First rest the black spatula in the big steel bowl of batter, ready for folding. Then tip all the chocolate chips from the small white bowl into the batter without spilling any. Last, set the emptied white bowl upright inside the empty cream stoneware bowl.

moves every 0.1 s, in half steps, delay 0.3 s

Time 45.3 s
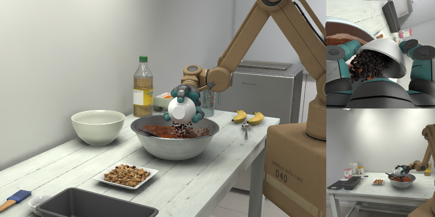C514 R517583582478534409412453504080t500450619i541524619m454527619e590490611

R503480512470498509500
R503468512467500508500
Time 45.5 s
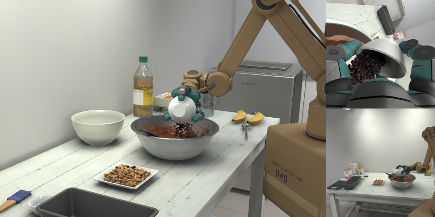C514 R517583583477524406413452509080t500450619i541524619m454527619e587494613

R502458513467500508500
R505448514467500508500
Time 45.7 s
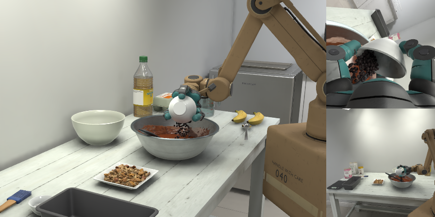C514 R517582584476514404414450514080t500450619i541524619m454527619e584497616

R503448512468500507500
R504456509475500505500
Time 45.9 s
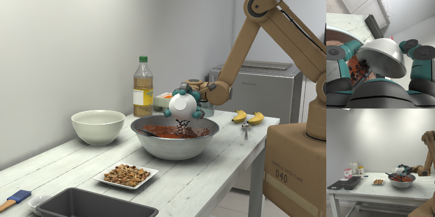C514 R517579586476502403416450519080t500450619i541524619m454527619e582500617

R502470506483500504500
R502484503
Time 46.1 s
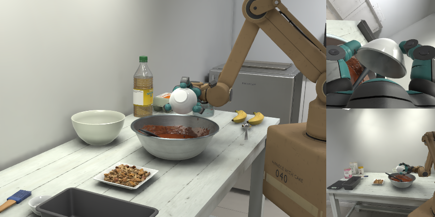C514 R518574587476490403417450525080t500450619i541524619m454527619e582500618

hold
hold
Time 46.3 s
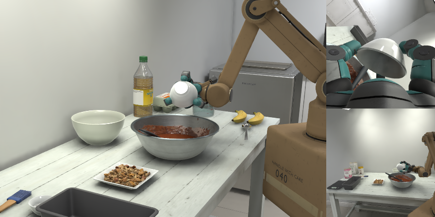C514 R518569588477481405418451530080t500450619i541524619m454527619e582501619

hold
hold
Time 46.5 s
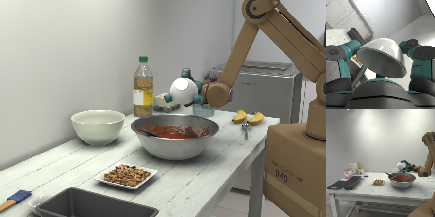C514 R518567589477478405418451531080t500450619i541524619m454527619e582501619

hold
hold
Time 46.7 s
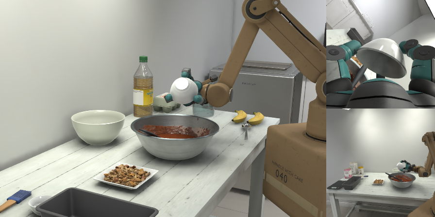C514 R518567589477478405419451532080t500450619i541524619m454527619e582501619

hold
hold
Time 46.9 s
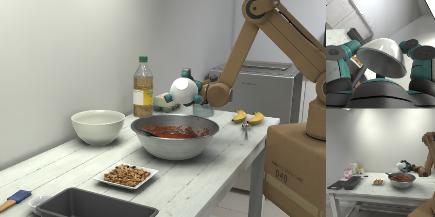C514 R518567589477478405419451532080t500450619i541524619m454527619e582501619

hold
hold
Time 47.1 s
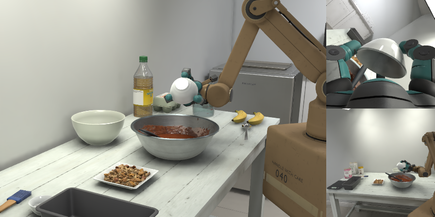C514 R518567589477478405419451532080t500450619i541524619m454527619e582501619

hold
hold
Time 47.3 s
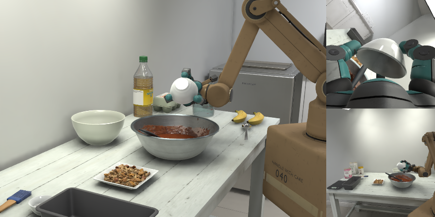C514 R518567589477478405418451531080t500450619i541524619m454527619e582501619

hold
hold
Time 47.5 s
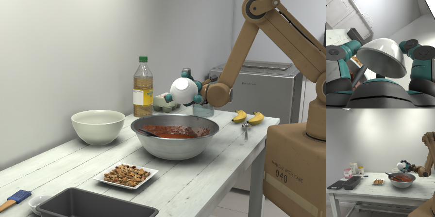C514 R518567589477478405418451531080t500450619i541524619m454527619e582501619

hold
R491500504507496503500
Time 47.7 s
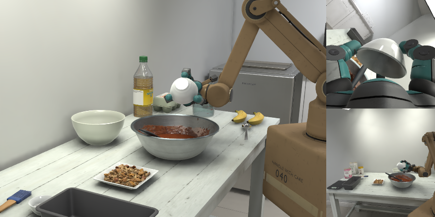C514 R518567589477478405418451531080t500450619i541524619m454527619e582501619

R478502510514494507500
R464506515522490511500
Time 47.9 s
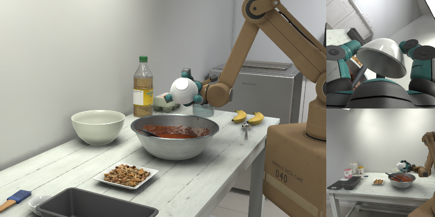C514 R518567589477478405418451531080t500450619i541524619m454527619e582501619

R456508520529488514500
R451508524533486514500
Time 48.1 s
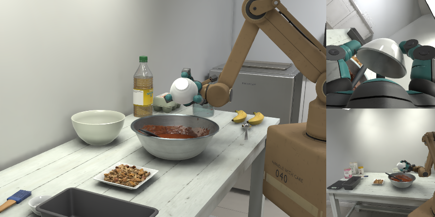C514 R518567589478479405418450530080t500450619i541524619m454527619e582501619

R451508524536486514500
R450508522536486514500
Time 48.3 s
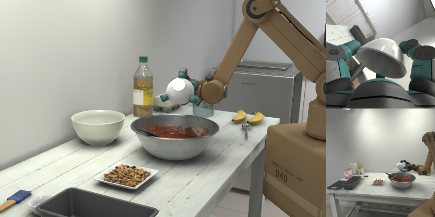C514 R514568590482485403420445523080t500450619i541524619m454527619e582501619

R450508522535488515500
R451506524535488515500
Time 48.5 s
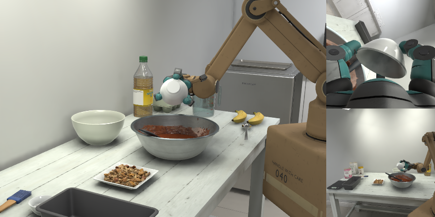C514 R509569593487496401422439513080t500450619i541524619m454527619e582501619

R451506524535488515500
R451508524535486515500
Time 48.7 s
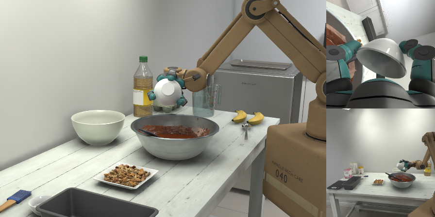C514 R504570595492508401425434500080t500450619i541524619m454527619e581501619

R450510522536486517500
R450508522537488516500
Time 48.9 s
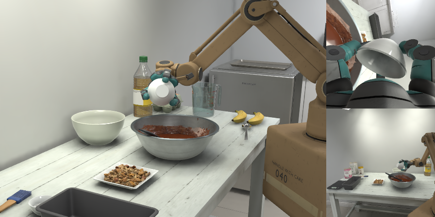C514 R499571598496520402429431489080t500450619i541524619m454527619e580502618

R450508522536488514500
R450508522535488515500
